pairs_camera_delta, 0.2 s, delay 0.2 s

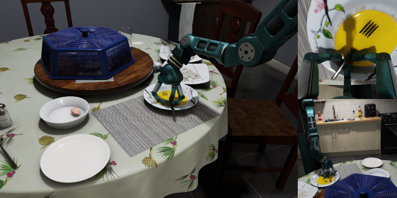R 83 17 997, 0 92 40, 99 -6 14, 30, tips 0 -24 137, 20 12 137, -20 12 136. Camera 549, 2 -85 -52

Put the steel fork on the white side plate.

position x=+0 y=+0 z=+0 grip=-9 thumb thumb_x=+0 thumb_y=+4 thumb_z=+0 index index_x=-4 index_y=-2 index_z=+0 middle middle_x=+3 middle_y=-2 middle_z=+0
